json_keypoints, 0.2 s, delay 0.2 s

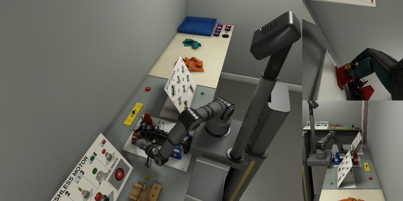R 496 219 50, 62 -48 -62, 71 0 71, 1, tips 8 31 102, 13 52 105, 6 37 55. Base. Camera 74 822 1066, 32 -66 -68, -92 -39 -6
{"arm": {"points": [421.3, 276.7, 124.3, 488.7, 219.5, 42.5, 503.3, 219.5, 57.2], "thumb": [8.3, 31.1, 102.3], "index": [12.8, 52.3, 105.2], "middle": [5.8, 36.8, 54.7]}, "base": [0.0, 0.0, 0.000]}

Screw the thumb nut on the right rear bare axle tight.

{"arm": {"points": [433.3, 275.2, 129.2, 492.1, 218.2, 40.9, 507.6, 218.2, 53.5], "thumb": [8.3, 31.1, 102.4], "index": [13.0, 51.9, 105.1], "middle": [5.8, 37.1, 55.1]}}
